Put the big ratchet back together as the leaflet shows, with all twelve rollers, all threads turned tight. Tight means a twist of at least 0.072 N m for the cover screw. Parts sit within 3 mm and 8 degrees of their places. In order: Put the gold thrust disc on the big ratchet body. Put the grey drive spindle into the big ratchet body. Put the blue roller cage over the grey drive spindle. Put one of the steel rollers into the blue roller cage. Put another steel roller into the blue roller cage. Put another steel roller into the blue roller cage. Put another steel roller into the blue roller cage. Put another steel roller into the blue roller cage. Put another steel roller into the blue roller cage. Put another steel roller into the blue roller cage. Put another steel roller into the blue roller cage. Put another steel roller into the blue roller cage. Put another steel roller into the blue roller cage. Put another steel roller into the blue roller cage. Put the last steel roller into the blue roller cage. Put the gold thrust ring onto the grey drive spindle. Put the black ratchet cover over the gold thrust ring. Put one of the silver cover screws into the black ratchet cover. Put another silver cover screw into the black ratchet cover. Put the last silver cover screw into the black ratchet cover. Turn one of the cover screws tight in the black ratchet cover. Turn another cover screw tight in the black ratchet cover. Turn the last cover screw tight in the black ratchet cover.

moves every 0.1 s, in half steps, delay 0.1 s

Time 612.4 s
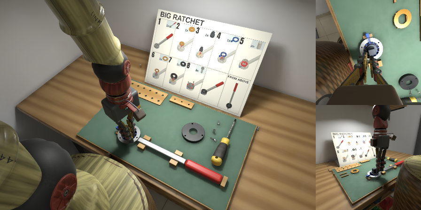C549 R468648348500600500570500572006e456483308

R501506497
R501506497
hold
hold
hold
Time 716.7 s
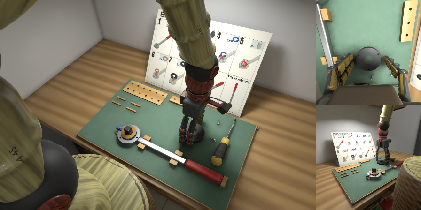C549 R521656355499600500552500585094e485497318

hold
hold
hold
hold
hold
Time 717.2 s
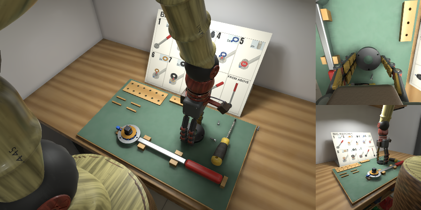C549 R521656356499600500552500585077e485497318

hold
hold
hold
hold
hold
R480480499
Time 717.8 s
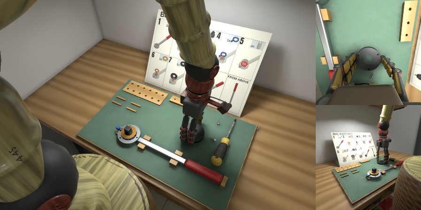C549 R521656356499600500552500585077e485497318

R456462498
R418450498
R386450496
R372452497500498500500
R370454498
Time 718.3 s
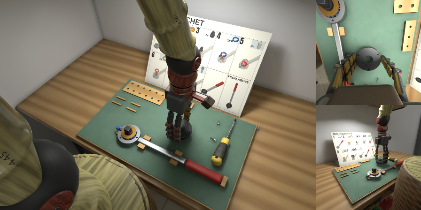C549 R507649355500600500552500585077e473490313

R370456498
R374456496
R387460497
R404470497
R435494498
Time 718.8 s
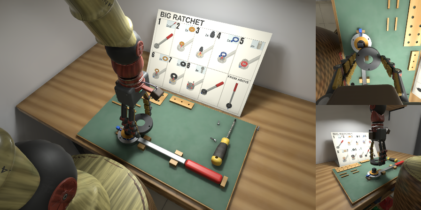C549 R475639355501600500552499586077e455482301

R463516500
R487532499
R498532501
R500520496500500500500
hold
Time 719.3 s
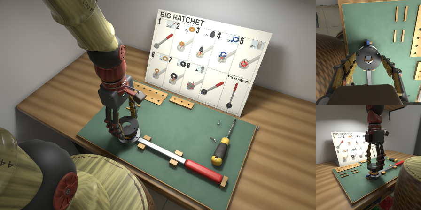C549 R466643355499600499552501586077e454484304

hold
hold
R502496499
hold
R504496500
